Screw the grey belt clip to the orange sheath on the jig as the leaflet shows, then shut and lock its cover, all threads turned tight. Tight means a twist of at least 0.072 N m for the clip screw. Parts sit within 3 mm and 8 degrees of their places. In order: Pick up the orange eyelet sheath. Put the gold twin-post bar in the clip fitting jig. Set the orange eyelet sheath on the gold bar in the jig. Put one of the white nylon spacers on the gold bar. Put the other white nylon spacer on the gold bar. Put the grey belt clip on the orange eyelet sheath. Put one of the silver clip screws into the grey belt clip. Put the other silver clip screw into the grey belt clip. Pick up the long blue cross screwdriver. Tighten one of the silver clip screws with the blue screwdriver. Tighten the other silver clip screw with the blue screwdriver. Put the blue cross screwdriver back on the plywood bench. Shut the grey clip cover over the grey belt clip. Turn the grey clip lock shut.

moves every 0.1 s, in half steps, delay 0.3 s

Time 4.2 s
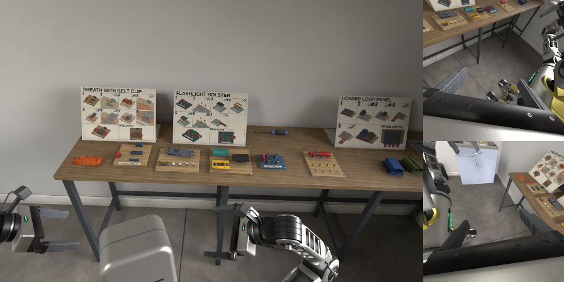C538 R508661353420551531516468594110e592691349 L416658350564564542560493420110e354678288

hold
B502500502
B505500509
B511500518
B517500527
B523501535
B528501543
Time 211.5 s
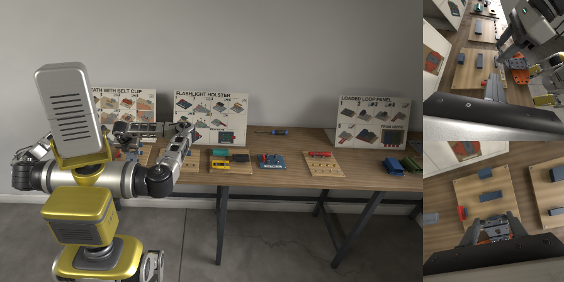C538 R409721503501593538600500497057e481668476 L384713510581556483480500402000e309698456

R499518498498500501500
R500514500
R500508500
hold
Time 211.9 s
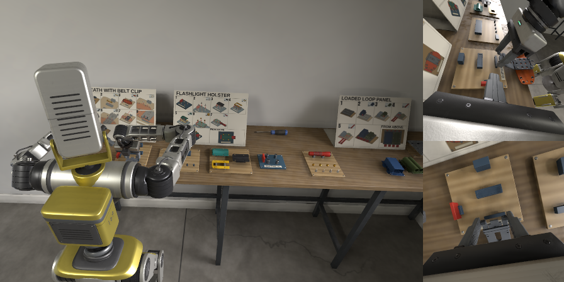C538 R409726502501594535600500498057e480670476 L384713510581556483480500402000e309698456

hold
hold
R500500500500500500514
hold
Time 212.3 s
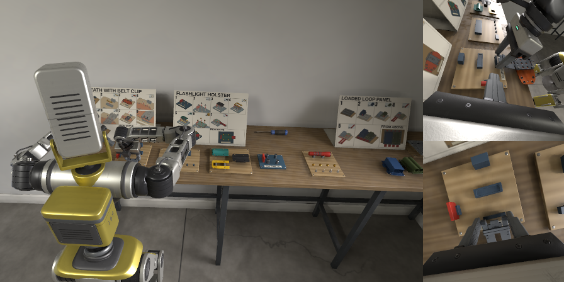C538 R409728502501594534600500498057e481671476 L384713510581556483480500402000e309698456

hold
hold
R500494496
R499486487
R499480472496500500500
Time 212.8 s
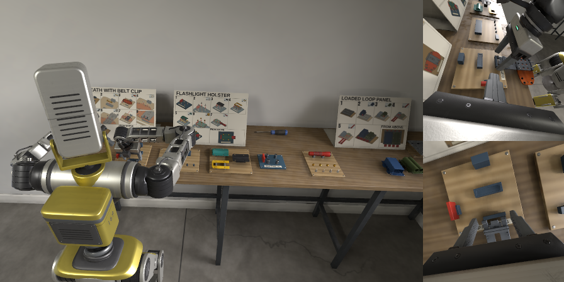C538 R409728502501594534600500498071e481671476 L384713510581556483480500402000e309698456

R500480452489498500500e506488500
R500486435484498502500e502490499
R498494425477498503500
R498500432477498501500
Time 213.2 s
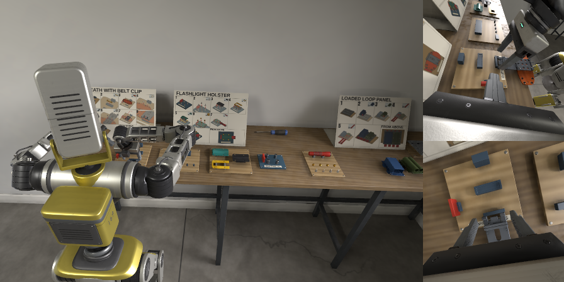C538 R409725499501594533600500498071e481670476 L384713510581556483480500402000e309698456

R499500449481498501500
R498500468489500500500
R499500487496500500500
hold
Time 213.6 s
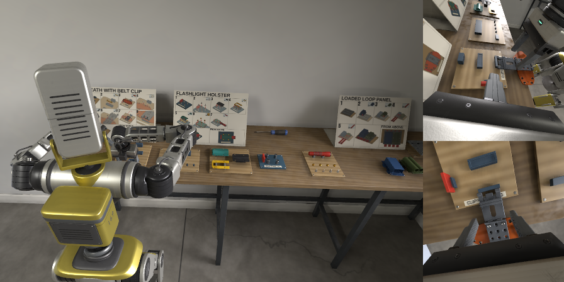C538 R409723483499598518600501499071e482670476 L384713510581556483480500402000e309698456

hold
hold
R499510498507500497500
R498520496517500495500
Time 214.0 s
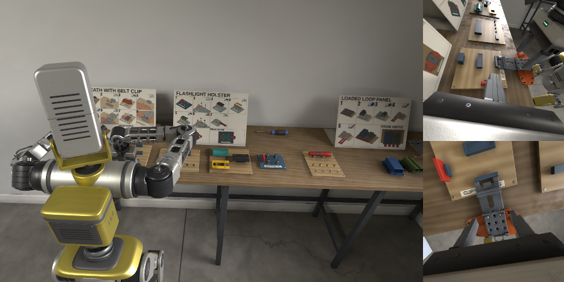C538 R409723480499599515600501499071e481670476 L384713510581556483480500402000e309698456

R498528496521498494500
R498530501517498495500
R500528504510500498500
R500522504
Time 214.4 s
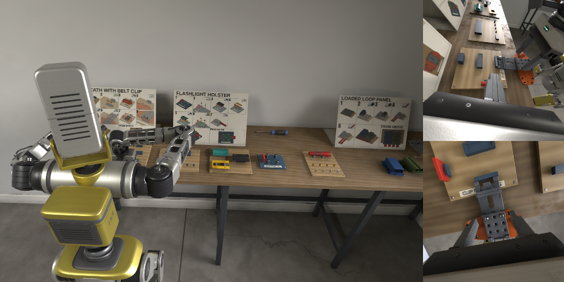C538 R409727480502597525600498500071e479671477 L384713510581556483480500402000e309698456

R502512504
hold
hold
R500502500500500500480
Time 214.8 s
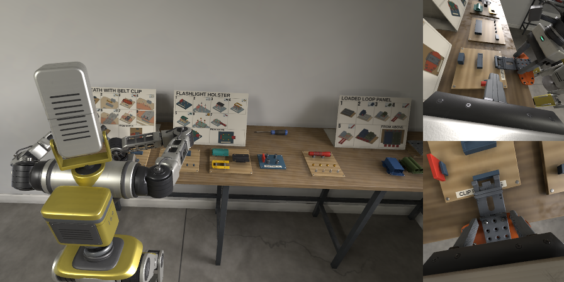C538 R409731481503596529600497500071e478673477 L384713510581556483480500402000e309698456

hold
hold
hold
hold
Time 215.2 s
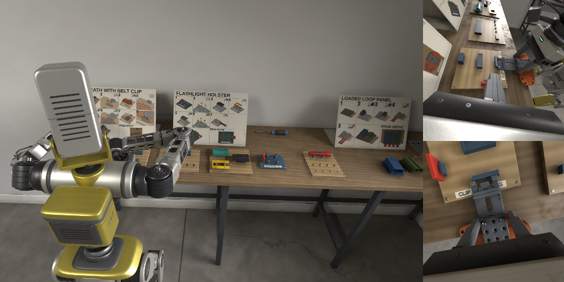C538 R409732481503596529600497500055e478673477 L384713510581556483480500402000e309698456

hold
R500490500
R500478500
R500466500
R500460504
R500458532
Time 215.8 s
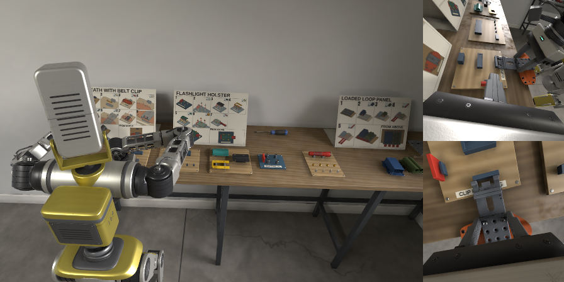C538 R409730481503596529600497500056e478672477 L384713510581556483480500402000e309698456

R502464564
R504472585501500502500
R503478594
R502488601503500503500
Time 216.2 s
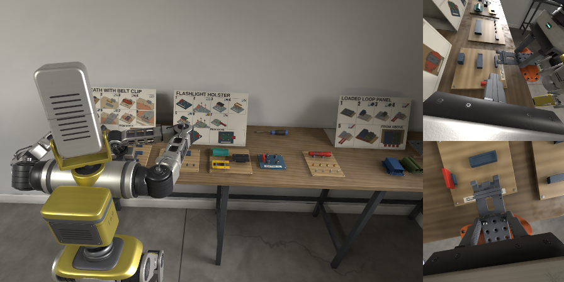C538 R409722487503596529600497500056e479668477 L384713510581556483480500402000e309698456

R502498601
R503508592
R502516575502500504500
R501522545
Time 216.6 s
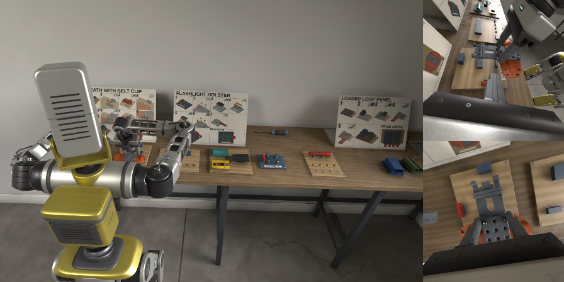C538 R409719505501596529600499500056e480666477 L384713510581556483480500402000e309698456

R500524517
R499516503
hold
hold
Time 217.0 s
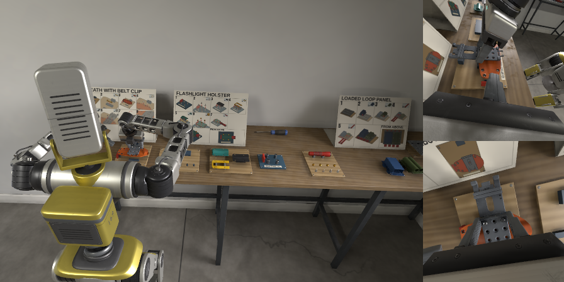C538 R410722519500595530600500500056e478668477 L384713510581556483480500402000e309698456

R497506499504500498500
R497512499506500500500
R499514498
R502510499502500499500
